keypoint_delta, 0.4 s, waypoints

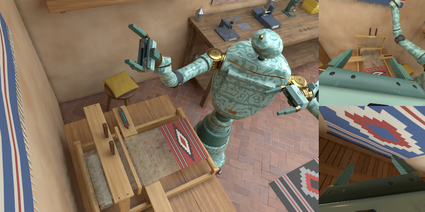R -39 475 586, -57 -73 -37, -3 46 -89, 110. L 604 739 599, -93 32 -16, -14 8 99, 110. Camera 1537, 9 81 59, 99 -11 0

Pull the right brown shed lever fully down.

R533476471397613528458552511 L500500500501499501501499501
